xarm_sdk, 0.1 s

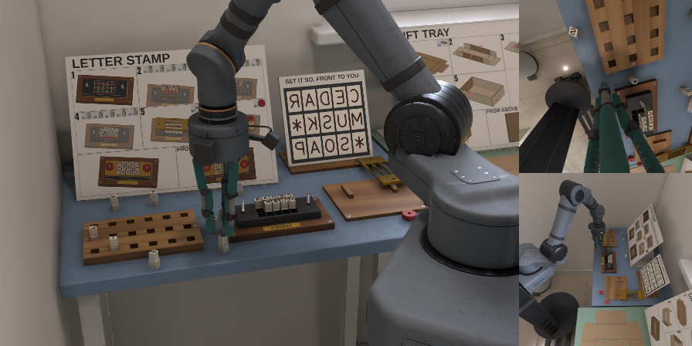R 512 -104 55, 0 0 -100, 93 -36 0, 26. Base. Camera -56 813 658, 43 -80 -43, -89 -46 -2
arm.set_servo_cartesian([512.1, -104.2, 54.8, 179.8, -0.2, 68.7])
arm.set_gripper_position(171)
base.move(0.0, 0.0, 0.0)

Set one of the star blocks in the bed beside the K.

arm.set_servo_cartesian([512.6, -105.2, 50.8, 179.8, -0.2, 68.7])
